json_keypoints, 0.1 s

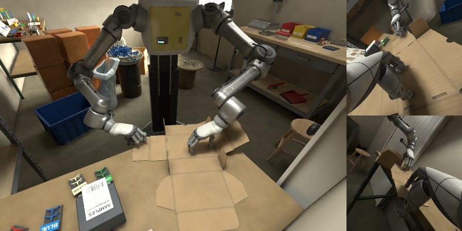R 553 -226 -4, 20 43 -88, 38 79 48, 27, tips 15 20 122, 17 81 123, 7 47 80, -11 44 72. L 642 51 18, 7 -1 -100, 0 100 -1, 66, tips 12 -11 134, 25 -95 135, 6 -92 135, -11 -93 131. Base. Camera 1121 -200 618, -76 18 -63, 20 98 3
{"right": {"points": [529.1, -278.2, 101.2, 544.3, -245.0, -15.6, 562.0, -207.5, 7.0], "thumb": [14.7, 20.4, 122.1], "index": [16.5, 80.9, 123.3], "middle": [6.5, 46.8, 80.3], "ring": [-10.7, 43.6, 71.6]}, "left": {"points": [633.6, 52.2, 137.9, 641.8, 94.5, 18.0, 642.1, 8.5, 18.5], "thumb": [12.1, -11.1, 133.8], "index": [25.1, -94.8, 134.7], "middle": [6.3, -91.9, 135.2], "ring": [-11.0, -93.1, 131.4]}, "base": [0.0, 0.0, 0.000]}

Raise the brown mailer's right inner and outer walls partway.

{"right": {"points": [533.3, -262.8, 114.5, 547.5, -231.4, -2.9, 565.4, -193.5, 18.9], "thumb": [14.9, 20.6, 121.9], "index": [16.4, 81.0, 123.4], "middle": [6.5, 47.6, 80.4], "ring": [-10.7, 43.6, 72.0]}, "left": {"points": [633.4, 54.3, 129.8, 641.2, 96.1, 9.9, 641.6, 11.4, 10.3], "thumb": [11.1, -11.1, 134.0], "index": [25.0, -92.6, 135.1], "middle": [6.3, -92.1, 135.3], "ring": [-11.0, -93.0, 131.4]}}
